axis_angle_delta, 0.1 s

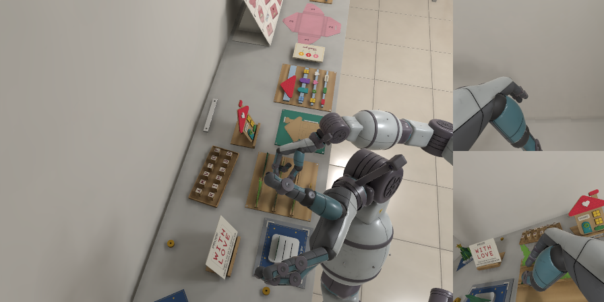R 877 -113 102, -7 80 -60, 99 1 -10, 3, tips 21 41 153, 24 75 155, 9 54 93. L 785 331 736, 80 45 39, 36 -89 30, 119, tips 21 14 152, 30 -130 154, 6 -130 154. Base. Camera 734 575 1314, 26 -49 -83, -90 -44 -2

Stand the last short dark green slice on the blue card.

right position: 1.2 -2.9 -1.5; rotation: -0.99 0.10 0.00 0.5; thumb: 0.0 -0.1 0.0; index: 0.0 0.0 0.0; middle: 0.0 0.0 0.0
left position: 0.0 0.0 0.0; thumb: 0.0 0.0 0.0; index: 0.0 0.0 0.0; middle: 0.0 0.0 0.0
base: 0.0 0.0 0.0
